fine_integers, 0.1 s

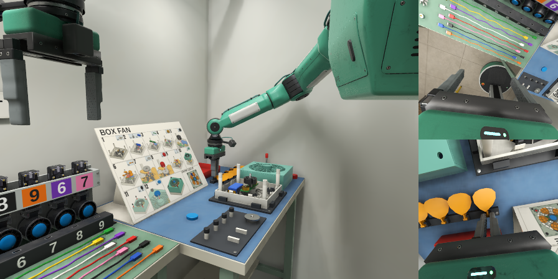R 528 -551 39, 0 0 -100, 22 98 0, 8. L 529 228 322, 0 0 -100, 0 -100 0, 110. Base. Camera 228 511 336, 29 -95 -13, -96 -30 1
52782,-55123,3929,-3398,-31216,-36,838,52946,22781,32203,-31405,1,35,11000,0,0,0

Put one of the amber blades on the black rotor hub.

52693,-55104,5090,-3470,-31206,-46,0,52938,22794,32206,-31415,0,45,11000,0,5,3
